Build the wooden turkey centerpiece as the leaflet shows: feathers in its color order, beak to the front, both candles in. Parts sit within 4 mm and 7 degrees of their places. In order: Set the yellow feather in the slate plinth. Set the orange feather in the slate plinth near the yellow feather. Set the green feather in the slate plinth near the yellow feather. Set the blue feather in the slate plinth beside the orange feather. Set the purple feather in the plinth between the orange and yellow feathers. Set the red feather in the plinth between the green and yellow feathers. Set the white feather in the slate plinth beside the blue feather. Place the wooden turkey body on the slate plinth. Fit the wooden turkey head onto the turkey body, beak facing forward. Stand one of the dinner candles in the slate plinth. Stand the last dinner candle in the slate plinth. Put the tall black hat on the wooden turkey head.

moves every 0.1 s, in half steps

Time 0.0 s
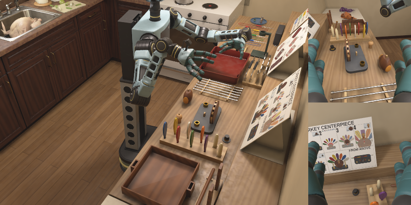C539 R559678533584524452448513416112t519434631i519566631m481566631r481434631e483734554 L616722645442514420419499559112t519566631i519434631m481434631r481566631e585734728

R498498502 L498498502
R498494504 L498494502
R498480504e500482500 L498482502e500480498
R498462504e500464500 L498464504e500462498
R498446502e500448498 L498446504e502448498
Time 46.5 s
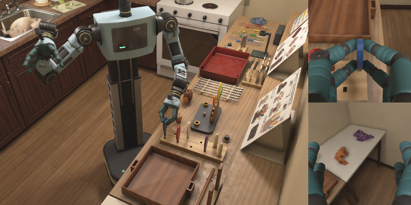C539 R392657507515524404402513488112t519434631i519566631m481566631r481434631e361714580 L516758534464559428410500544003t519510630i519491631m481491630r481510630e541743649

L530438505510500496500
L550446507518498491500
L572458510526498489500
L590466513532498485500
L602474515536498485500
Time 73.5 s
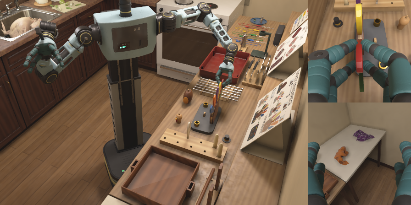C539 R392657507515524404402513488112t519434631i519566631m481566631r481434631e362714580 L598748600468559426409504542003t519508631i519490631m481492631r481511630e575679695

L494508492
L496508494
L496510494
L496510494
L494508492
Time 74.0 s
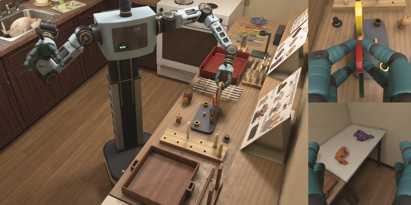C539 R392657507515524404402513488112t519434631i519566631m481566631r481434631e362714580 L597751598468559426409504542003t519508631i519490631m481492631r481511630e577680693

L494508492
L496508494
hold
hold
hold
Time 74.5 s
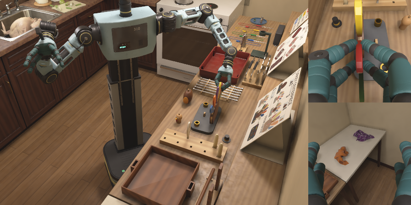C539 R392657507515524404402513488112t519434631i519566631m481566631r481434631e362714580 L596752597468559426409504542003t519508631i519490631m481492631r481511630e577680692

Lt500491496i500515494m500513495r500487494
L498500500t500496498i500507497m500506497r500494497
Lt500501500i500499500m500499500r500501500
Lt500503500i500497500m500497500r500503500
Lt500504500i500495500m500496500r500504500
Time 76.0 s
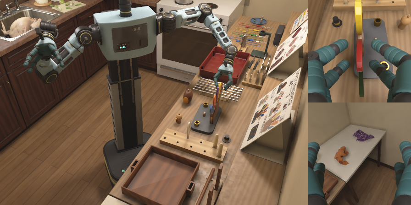C539 R392657507515524404402513488112t519434631i519566631m481566631r481434631e362714580 L597750599468559426409504542032t519524631i519476631m481476631r481524631e576680693

L519460539
L523446539500496500500
L529428527500492500500
L530414513500488500500
L534402497502486500500
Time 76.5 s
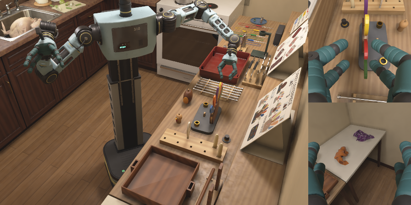C539 R392657507515524404402513488112t519434631i519566631m481566631r481434631e362714580 L604736605472559424407504537032t519524631i519476631m481476631r481524631e571677700

L538392485502482502500
L539386477504480502500
L539382473502480502500
L539382473502480502500
L539382475502478500500
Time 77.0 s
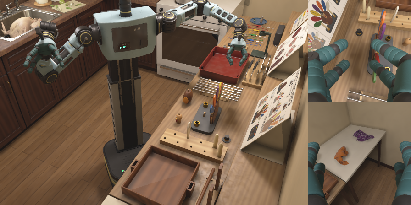C539 R392657507515524404402513488112t519434631i519566631m481566631r481434631e362714580 L612713601482562423403502525032t519524631i519476631m481476631r481524631e571671699

L539384473502478500500
L539386471502478500500e521490473
L533402471502478502500e523494471
L523424471502478502500
L499458478502478500500
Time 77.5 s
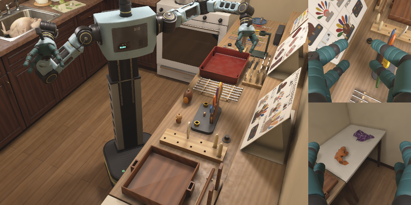C539 R392657507515524404402513488112t519434631i519566631m481566631r481434631e362714580 L621689593495564424400500506032t519524631i519476631m481476631r481524631e576668694

L472492491502480500500
L446518508502482500500
L431530524502482500500
L435532526502486500500
L449526522502490500500
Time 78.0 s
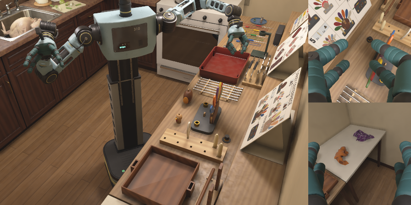C539 R392657507515524404402513488112t519434631i519566631m481566631r481434631e362714580 L610693596507566425400501492032t519524631i519476631m481476631r481524631e568664702

L470516513
hold
hold
hold
L498498502
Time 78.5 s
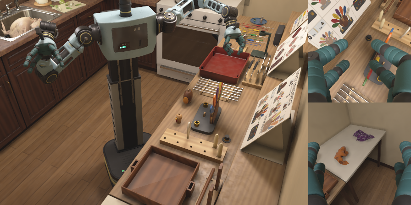C539 R392657507515524404402513488112t519434631i519566631m481566631r481434631e362714580 L607695597507566425400501491032t519524631i519476631m481476631r481524631e565663704

hold
B501498502
B504493506
B507486512
L496498496500500500500 B511478518
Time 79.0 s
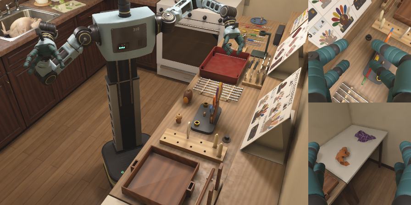C539 R394657504517524404402512486112t519434631i519566631m481566631r481434631e361714576 L607695598508566425401500489032t519524631i519476631m481476631r481524631e561663703

B514472523
B518466528
B521461533
B524456538
B526452541
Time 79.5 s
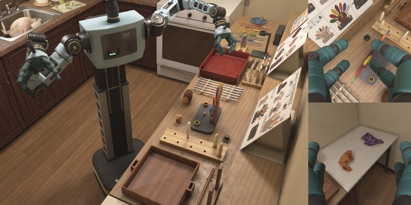C539 R395657480528524407404513475112t519434631i519566631m481566631r481434631e355714548 L597694598517566427403500478032t519524631i519476631m481476631r481524631e540663698

B528448544
B531444548
B533441550
B533440551
B534439552
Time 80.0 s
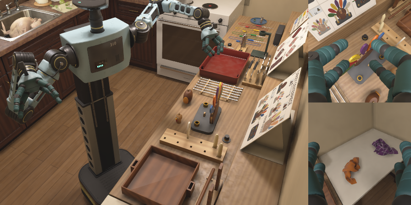C539 R407657439546524414411513456112t519434631i519566631m481566631r481434631e354714503 L580694595532566432409501458032t519524631i519476631m481476631r481524631e508663684

B535438553
B534439553
B533440552
B532442550
B531444548
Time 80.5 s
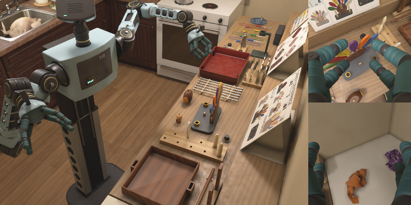C539 R424657406560524424420513441112t519434631i519566631m481566631r481434631e361714454 L566694590543566439418501443032t519524631i519476631m481476631r481524631e477663663

B529447545
B527450542
B525455538
B522460534
B518466529
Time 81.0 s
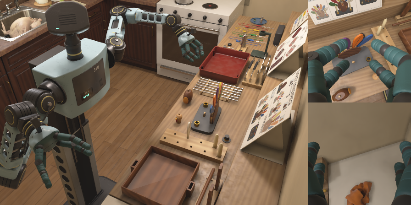C539 R443658379571525434431513429112t519434631i519566631m481566631r481434631e374714418 L556694584552566446428501431032t519524631i519476631m481476631r481524631e456663642

B515472524
B511478519
B508484514
B504491508
hold
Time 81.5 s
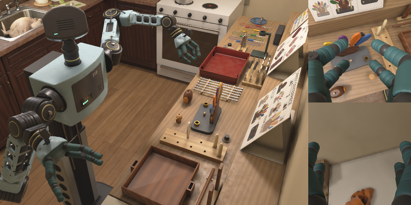C539 R453658370576524439435513425112t519434631i519566631m481566631r481434631e381714404 L551694581556566450433501426032t519524631i519476631m481476631r481524631e448663632

hold
L498508502500504500500t500502500i500498500m500498500r500502500
L500516492500510500500
L499530480500518500500
L499542472502526500500
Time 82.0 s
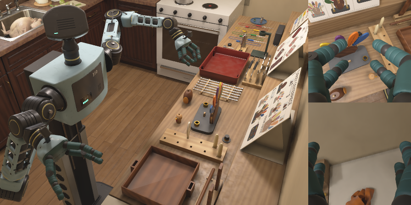C539 R453657371576524439435513425112t519434631i519566631m481566631r481434631e381714404 L551697580553566446429500430036t519526631i519474631m481474631r481525631e449665633

L501554466502534500500
L501564464502540500500
L501568462502542500500
L501570460502542502500
L501570458504542502500
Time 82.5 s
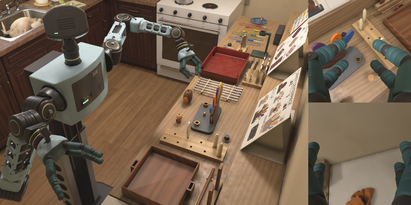C539 R453657371576524439435513425112t519434631i519566631m481566631r481434631e381714404 L551713571532567433410501457036t519526631i519474631m481474631r481526631e460670633

L501570458504542500500
L499568458502542500500
L499568460502542500500
L499568460502542500500
L499568458504542500500
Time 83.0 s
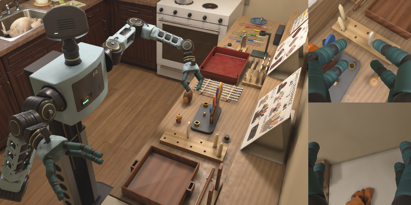C539 R453657371576524439435513425112t519434631i519566631m481566631r481434631e381714404 L551729561508568427400501490036t519526631i519474631m481474631r481526631e476675629

L499568458504542500500
L501568458502542500500
L501570458502542500500
L501570456504540500500
L499568456504540500500
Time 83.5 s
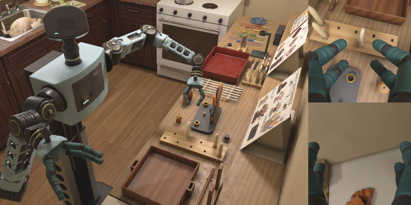C539 R453657371576524439435513425112t519434631i519566631m481566631r481434631e381714404 L551745551483570430403500523036t519526631i519474631m481474631r481526631e492681619

L497566456504538500500
L495560460502532500500
L495550464502524500500
L493536474502514498500
L493524482502508498500
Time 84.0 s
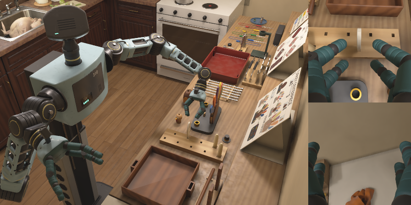C539 R453657370576524439435513425112t519434631i519566631m481566631r481434631e381714404 L550757543469570436410500543036t519526631i519474631m481474631r481526631e503688608

hold
hold
L498500500
hold
hold
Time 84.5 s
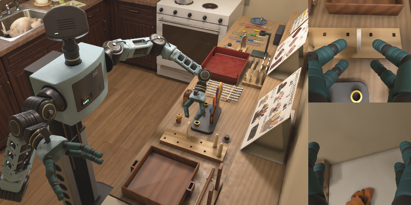C539 R453657371576524439435513425112t519434631i519566631m481566631r481434631e381714404 L550758542469571437410500544036t519526631i519474631m481474631r481526631e503689607

L496504496t500495500i500506500m500505500r500494500
L494510490
L489520480t500495500m500505500
L485526470t500495500i500506500m500505500r500494500e508506488
L483532466t500495500i500506500m500505500r500494500e512508484
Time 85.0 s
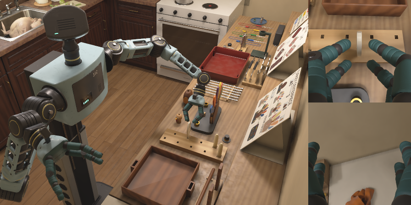C539 R453657371576524439435513425112t519434631i519566631m481566631r481434631e381714404 L548762538469571436410500544023t519519631i519481631m481480631r481519631e504690606

L483532466t500495500m500505500r500494500
L485526472t500495500i500506500m500505500r500494500
L489518480498498500500t500495500i500506500m500505500r500494500
L492510490t500495500i500506500m500505500r500494500
Lt500495500i500506500m500505500r500494500
